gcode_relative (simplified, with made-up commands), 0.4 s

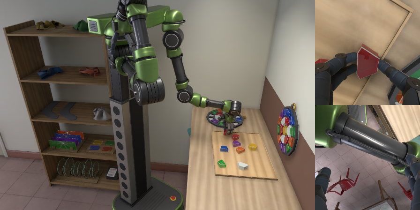R 232 -345 1566, 0 0 -100, 100 0 0, 126, tips 0 -75 146, 12 74 147, -12 74 147. L 405 444 837, 0 -1 -100, -78 63 0, 33, tips 0 26 145, 12 -24 147, -12 -24 147. Base. Camera 981 -1061 1855, -56 69 -46, 78 62 -2

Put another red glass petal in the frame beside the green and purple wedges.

T2 G91 G1 X-1.2 Y1.1 Z31.0 A0.0 B0.0 C0.0 S18.0
